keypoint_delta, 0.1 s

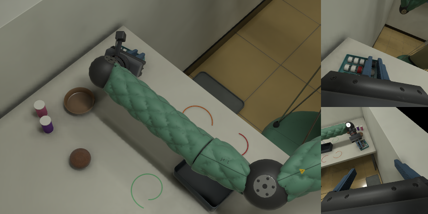R 186 826 1126, -62 64 -45, -64 -8 77, 110. L -9 1097 810, 40 57 71, 87 0 -49, 15. Camera 1135, 5 87 50, 100 -5 0

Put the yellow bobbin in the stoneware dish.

R500500500500500500500500500 L499496499501500500501500500
